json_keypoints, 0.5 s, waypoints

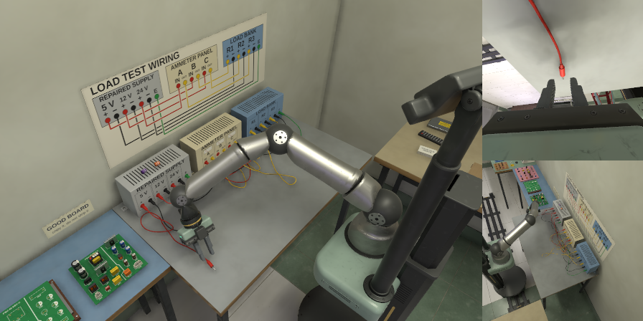R 419 408 852, -50 7 -86, -14 -99 0, 26. Base. Camera -112 799 1868, 51 -54 -67, -73 -68 -1
{"arm": {"points": [478.3, 400.3, 955.5, 421.7, 431.3, 851.8, 415.4, 385.5, 851.8]}, "base": [0.0, 0.0, 0.000]}

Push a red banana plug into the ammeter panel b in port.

{"arm": {"points": [467.8, 401.4, 920.9, 411.2, 432.6, 817.1, 404.9, 386.7, 817.2]}, "base": [0.0, 0.1, 0.000]}
